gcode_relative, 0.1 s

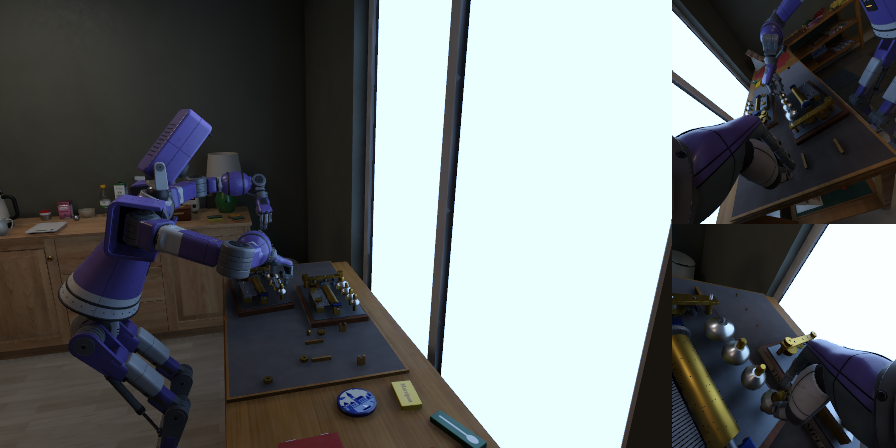R 498 -14 102, 2 0 -100, 87 49 2, 12, tips 15 28 124, 15 66 125, 6 43 69, -10 40 63. L 473 432 205, 0 0 -100, -17 99 0, 0, tips 15 -41 124, 23 -50 125, 6 -50 125, -10 -41 61. Base. Camera 317 -1503 748, 25 93 -27, 97 -26 0

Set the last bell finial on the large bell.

T1 G91 G1 X1.0 Y0.1 Z0.8 A0.0 B0.0 C0.0 S12.0
